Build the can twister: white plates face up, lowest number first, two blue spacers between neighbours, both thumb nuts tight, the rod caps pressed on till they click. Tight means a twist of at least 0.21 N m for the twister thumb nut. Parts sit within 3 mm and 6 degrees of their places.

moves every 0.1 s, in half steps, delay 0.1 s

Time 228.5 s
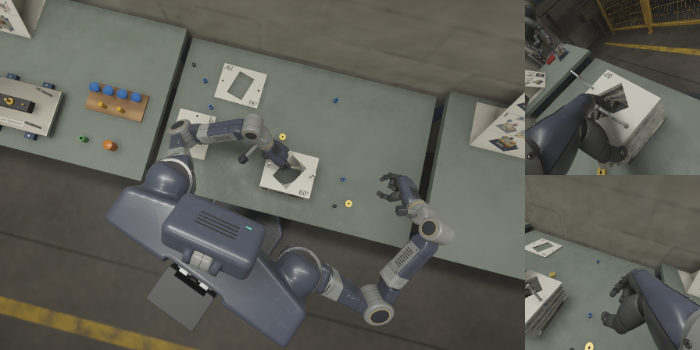C583 R608746267459591511528500596018t515523624i515570625m507543574r490541566l478539560e592736174 L519783295495600496417498555067t515494625i523414626m507411626r490457556l478459551e434768319

Lt500507500m500494500r500501504l500501503
Lt500503500m499498500r500502507l501502506
Lr500501504l500501503
L498496500r500499503l500500502
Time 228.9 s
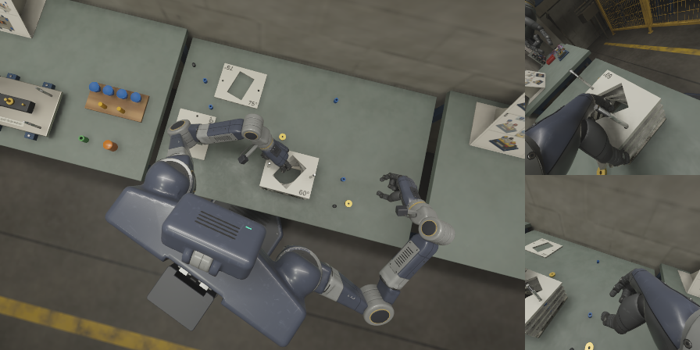C583 R608746267459591511528500596018t515523624i515570625m507543574r490541566l478539560e592736174 L519784294495600496417498555081t515502625i523406626m506405626r490459562l478460556e434768319

L498480500r500500502l500500502
L498462500r500500502
L496444498
L496430500r500501501l501500501e523460540
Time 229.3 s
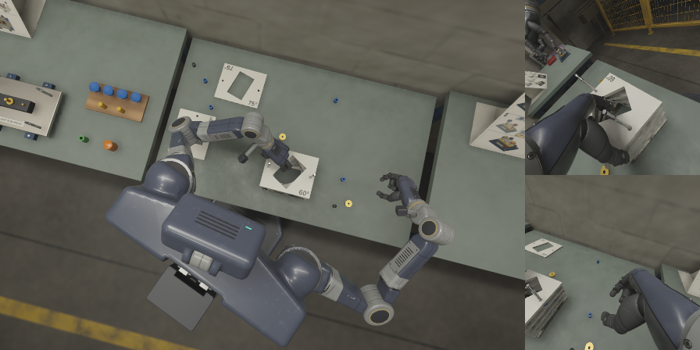C583 R608746267459591511528500596018t515523624i515570625m507543574r490541566l478539560e592736174 L519778295495600496417498555080t515501625i523406626m506406626r490459564l478460558e435766321

L498416500r500501501e531448546
L496408500r500501501e535444546
L486414506l500500501e523448538
L476428512e508456528
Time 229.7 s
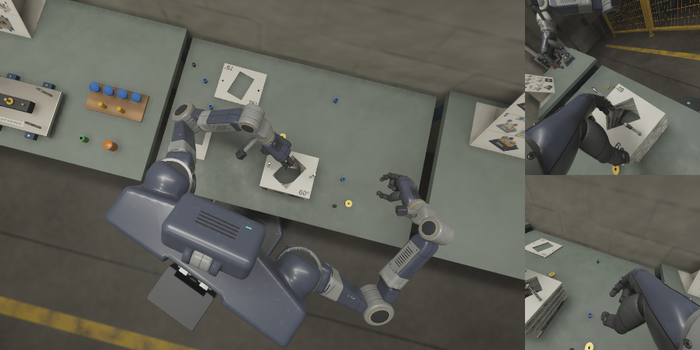C583 R608746267459591511528500596018t515523624i515570625m507543574r490541566l478539560e592736174 L519759295495600496417498555080t515501625i523406626m506406626r490460566l479460559e442756330

L470450516
L468472518
L478488512
hold
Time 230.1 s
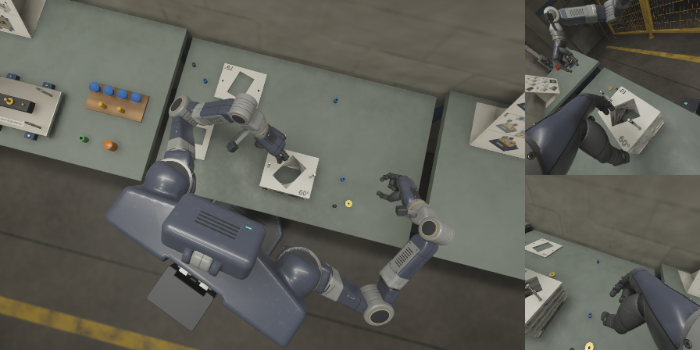C583 R608746267459591511528500596018t515523624i515570625m507543574r490541566l478539560e592736174 L513750298495600496417499555080t515501625i523406626m506406626r490460566l479460560e441749334

hold
hold
hold
Lm500500499
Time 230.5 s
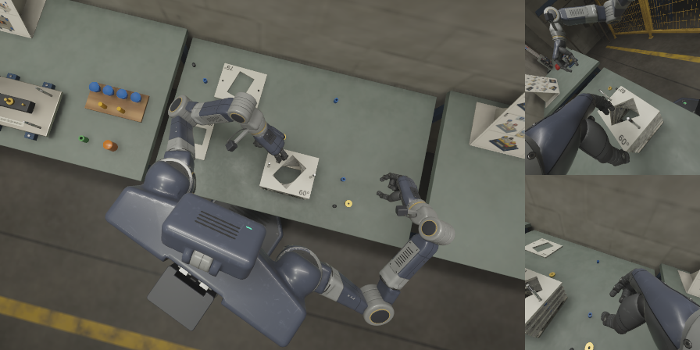C583 R608746267459591511528500596018t515523624i515570625m507543574r490541566l478539560e592736174 L513750299495600496417498555080t515501625i523406626m506406626r490460566l479460560e440749334

Lt500501500i499498500m500506499
Lt500505500i497494500m499524492
Lt500508499i494491499m499544471
Lt500509498i493492498m500541455
Lm501522461
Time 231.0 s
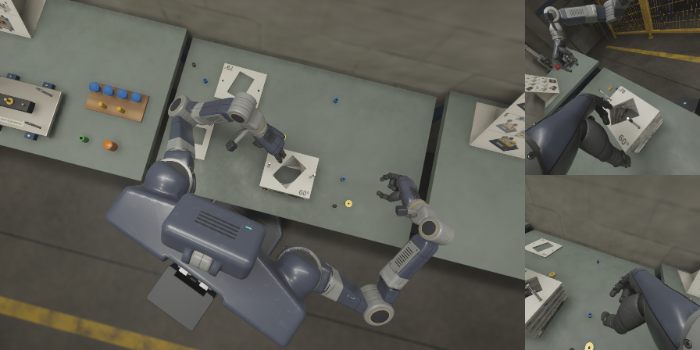C583 R608746267459591511528500596018t515523624i515570625m507543574r490541566l478539560e592736174 L513750299495600496417498555075t515506624i520399625m505435614r490460566l479460560e440749334

Li498498499m501506484
Lm501501494
Lm500500497
hold
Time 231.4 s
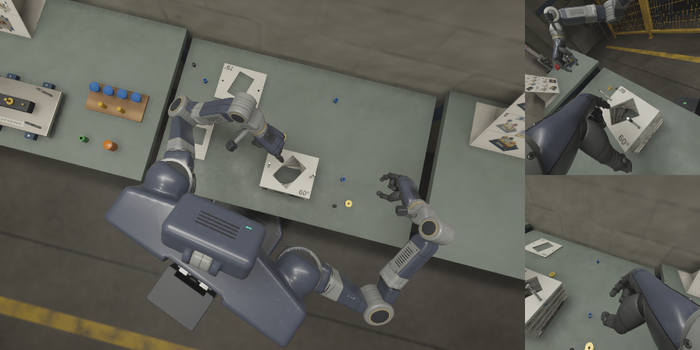C583 R608746267459591511528500596018t515523624i515570625m507543574r490541566l478539560e592736174 L513750299495600496417498555071t515512623i515395624m506457577r490460566l479460560e440749334

hold
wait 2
R494518504 L484506516498492500500t500487502i499514502
R490542510 L470516534496480500500t500482502i499518502
R486566514 L459524553494470500500i500515501
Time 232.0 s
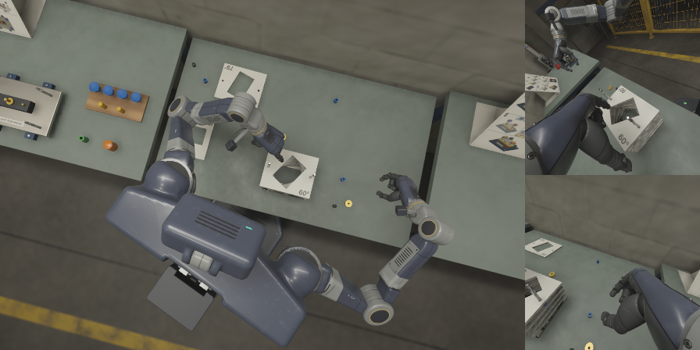C583 R608748267459591511528500596018t515523624i515570625m507543574r490541566l478539560e592737174 L512750300495600495415498553067t515509623i515399625m506456575r490460566l479460560e439750334

R484586518e480546504 L447530565494464500500t500489500i500511500
R484604522e476550506 L437536577492458500500t500489500i500511500e413536447
R482614524500498498500e472556512 L433542585490454500500t500488500i500511500e405524443
R480618526e470558516 L431544589490450502500t500489500i500511500e421524439
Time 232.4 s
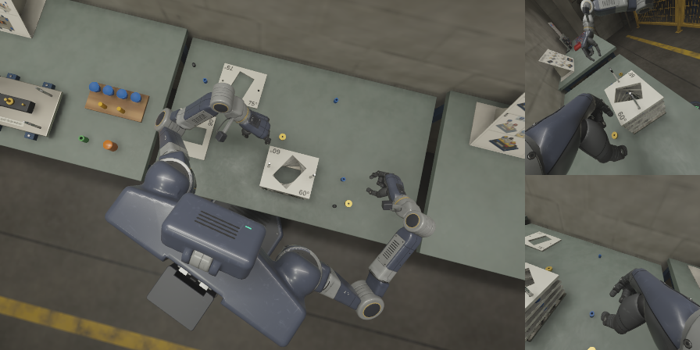C583 R606763271459591511527500596018t515523624i515570625m507543574r490541566l478539560e587747176 L503756312497599489406501533041t515492625i515416626m506456575r490460566l479460560e422759324

R482618526e470554518 L429542589490450502500t500491500i500506500e445528437
R484606520e472546518 L429542589492452502500t500502500e461528441
R488590514e476536514 L429542589492450500500t501494498i501511498m500500498r500500499l500500499e471524448
R494566508 L429542587492450500500t500497500i500502500m500500499r500500501l500501500e479520456
